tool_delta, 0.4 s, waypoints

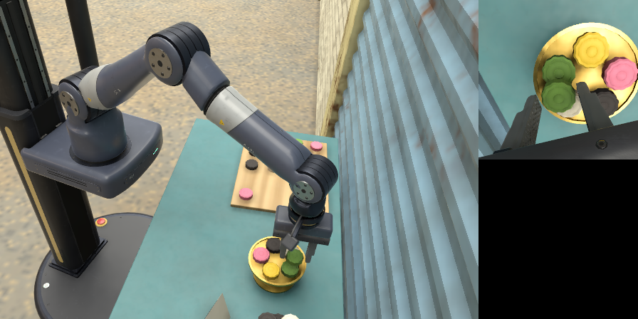R 159 707 514, 0 100 0, -99 0 17, 43. Base. Camera 792, 3 65 75, 100 -5 0

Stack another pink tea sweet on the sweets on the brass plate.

R479514464500500500505 B500500500
